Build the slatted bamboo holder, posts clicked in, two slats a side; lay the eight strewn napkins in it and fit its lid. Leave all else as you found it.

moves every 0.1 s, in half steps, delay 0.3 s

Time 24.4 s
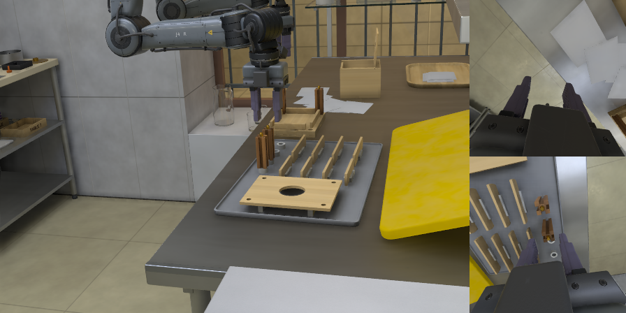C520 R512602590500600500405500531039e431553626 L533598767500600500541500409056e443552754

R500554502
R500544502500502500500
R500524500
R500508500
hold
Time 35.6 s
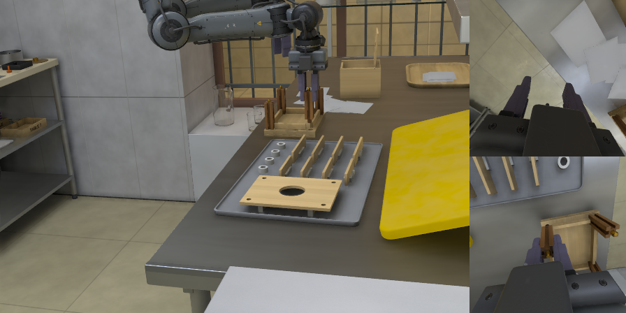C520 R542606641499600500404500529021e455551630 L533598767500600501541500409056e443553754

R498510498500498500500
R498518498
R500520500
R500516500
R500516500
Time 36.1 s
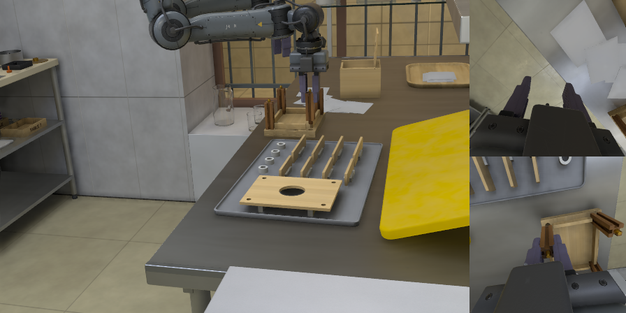C520 R542608641499600500404500528021e455551631 L533598767500600500541500409056e443553754

R500516500
R500510500
hold
hold
hold
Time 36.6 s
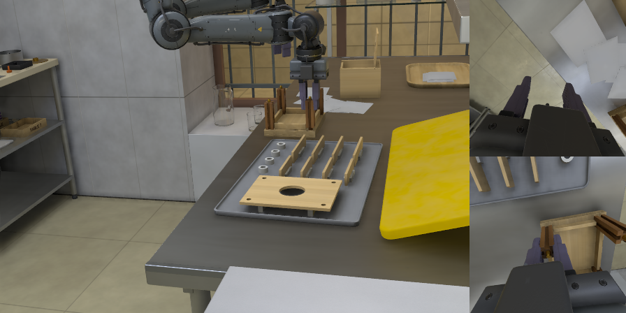C520 R542612641500600500404500528021e455551633 L533598767500600500541500409056e443553754

R500508500
R498516500
R496518501
R494518499
R492518498
hold
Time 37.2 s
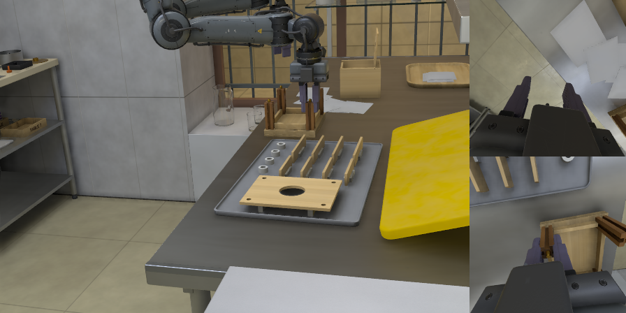C520 R542613641500600500404500528021e455551634 L533598767500600500541500409056e443552754

hold
R496510499
R500504500500500500518
R500502500
hold
hold
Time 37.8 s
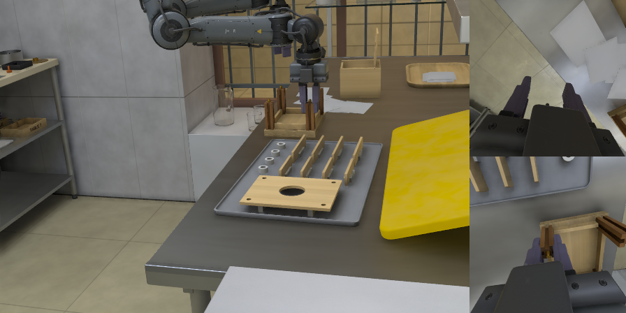C520 R542613641500600500404500528021e455551634 L533598767500600500541500409056e443553754

hold
hold
R500494500
R500468500
R500442492500500500486
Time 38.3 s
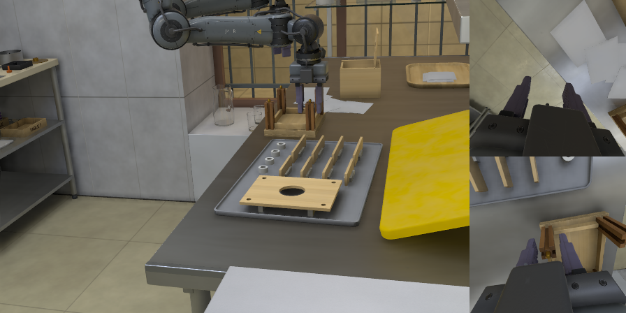C520 R542614641500600500404500528039e455551634 L533598767500600500541500409056e443553754

R489440461
R477456428500502502500
R471480409
R471502407500502500500
R472532413500502500500
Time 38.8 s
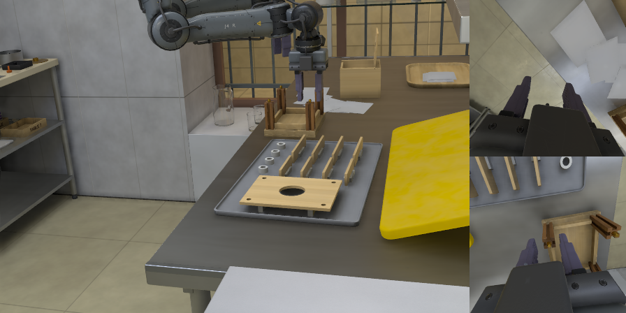C520 R540603636500600500404500528037e452551626 L533598767500600500541500409056e443553754

R475556422
R479564431500502500500
R481560441
R486548455498502500500
R492532470
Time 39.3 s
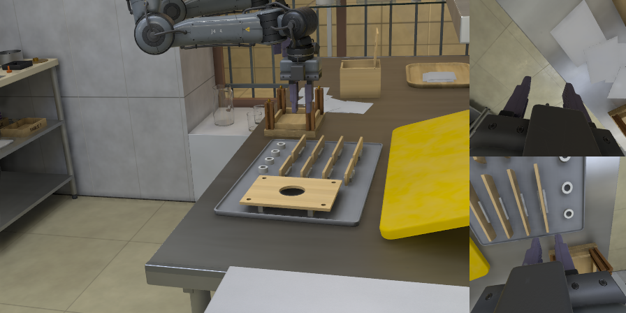C520 R533609612500600501405499530025e446552628 L532598767500600500541500409056e443553754

R497516485
hold
hold
hold
R500516500
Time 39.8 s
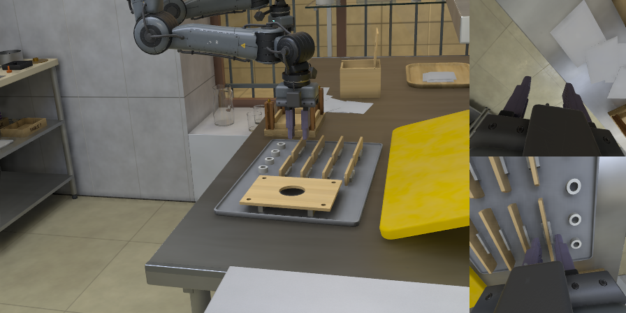C520 R530619603500600500405500531025e447552630 L533598767500600500541500409056e443553754

R500530500
R500534502
R500528502
R500516500
R500504498500502500500
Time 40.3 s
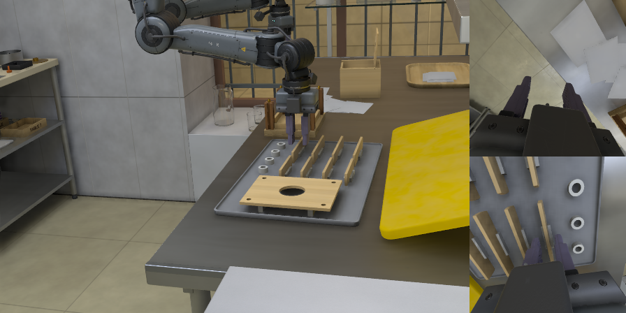C520 R530624603500600500405500531025e448552632 L533598767500600500541500409056e443553754

hold
R500500500500500500475
hold
hold
hold
hold
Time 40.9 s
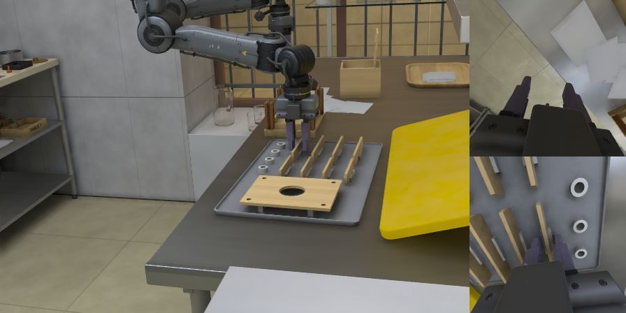C520 R530626603500600500405500532025e449552633 L533598767500600500541500409056e443553754

hold
R500496502
R498474512500500502500
R497450524
R493440547503500505500
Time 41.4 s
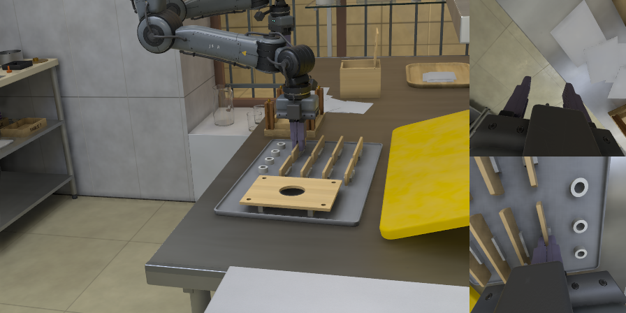C520 R530626603500600500405500532005e449552633 L533598767500600500541500409056e443553754

R489440567504498509500
R489438577502498511500
R489440579502498509500e493498472
R488446583504498509500e501498486
R487454589504500511500
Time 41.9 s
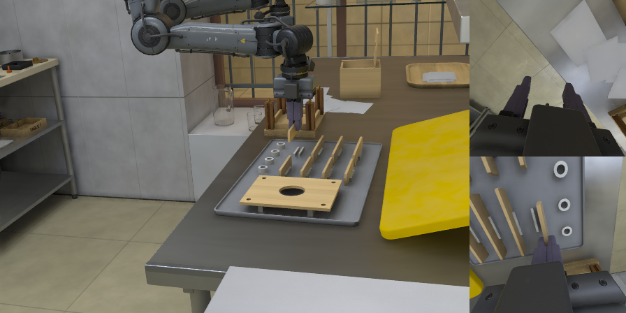C520 R529612615495600501405495531005e444553625 L532598767500600500541500409056e443553754

R488466593504500509500
R487476595504498509500
R486486601504498509500
R487496599502498509500
R488504593502498509500
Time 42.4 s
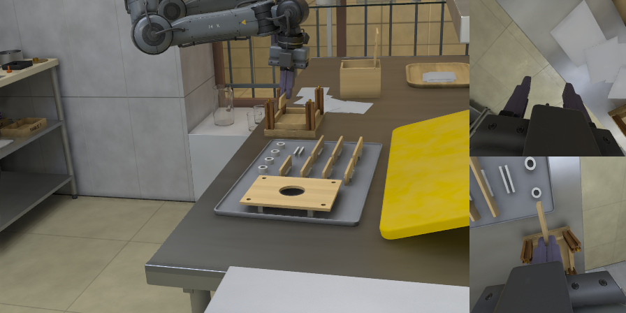C520 R525599639487599504405487530005e446552623 L533598767500600500541500409056e443552754

R490508582505500507500
R492510562503500505500
R495510538
R497506518
hold
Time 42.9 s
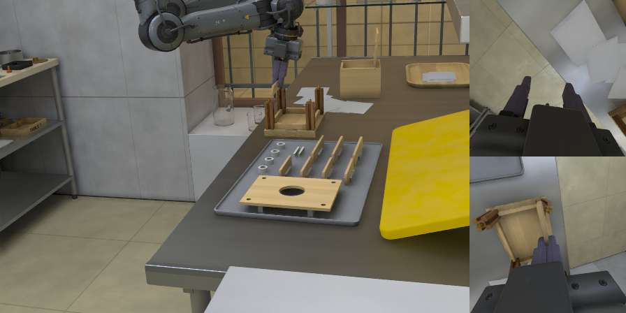C520 R521599664479598506406478528005e450552632 L533598767500600501541500409056e443552754

R500500500
hold
R500502498
R500512498
R498520500
R498518500
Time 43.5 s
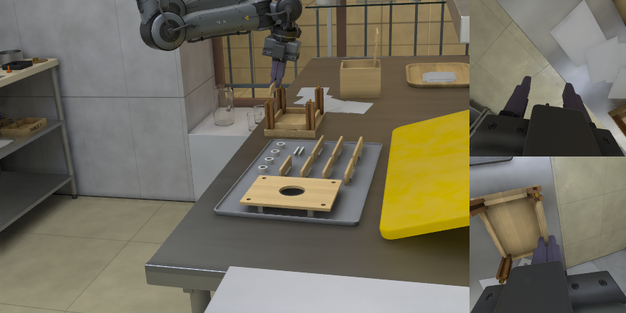C520 R521601667479598506406478528005e450552633 L533598767500600500541500409056e443552754

R500512500
hold
R504502499
R504502499
R504502499
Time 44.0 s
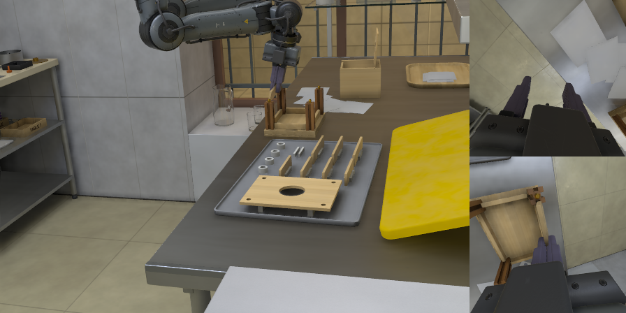C520 R521604667479598506406478528005e450552634 L533598767500600500541500409056e443552754

R506502499500500500500
R507502497
R507502497498500489500
R502506498494500478500
R498510500491500472500
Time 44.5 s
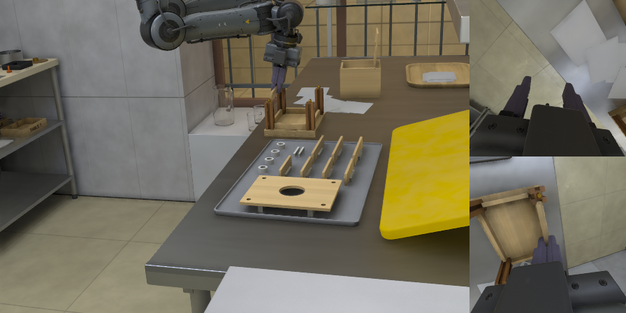C520 R521605667478597506407477528005e451552635 L532598767500600500541500409056e443552754

R498510500491500472500
R500506500496500481500
R500502500
hold
hold
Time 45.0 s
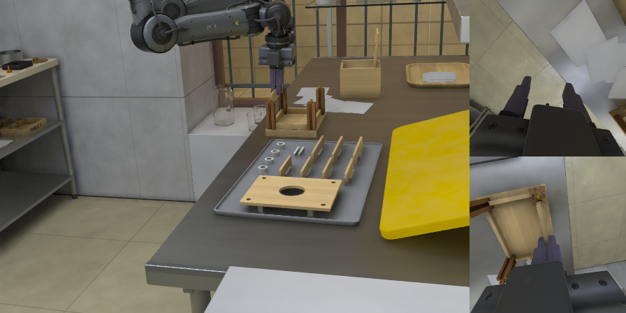C520 R521606667498600500404498528005e443553628 L532598767500600500541500409056e443552754

R500520500
R500540500
R500546502
R500540502
R500532500
